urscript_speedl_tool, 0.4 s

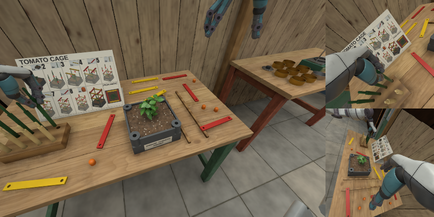R 223 101 467, 1 100 0, -98 1 22, 119, tips 21 -14 152, 30 130 154, 6 130 154. L -469 298 356, 0 100 -4, 2 -4 -100, 3, tips 22 -45 153, 34 -66 154, 9 -70 154. Base. Head -32 43. Camera 494, 0 68 73, 100 0 0

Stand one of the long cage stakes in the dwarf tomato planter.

speedl(in_tool([0.000, 0.000, 0.000, 0.00, 0.00, 0.00]), a=5) # right
rq_move(0) # right
set_thumb([0.000, 0.000, 0.000]) # right
set_index([0.000, 0.000, 0.000]) # right
set_middle([0.000, 0.000, 0.000]) # right
speedl(in_tool([0.023, 0.002, -0.041, 0.00, 0.00, 0.00]), a=5) # left
rq_move(255) # left
set_thumb([0.000, 0.000, 0.000]) # left
set_index([0.000, 0.000, 0.000]) # left
set_middle([0.000, 0.000, 0.000]) # left
set_base([0.000, 0.000, 0.000])
set_head([0.00, 0.00])
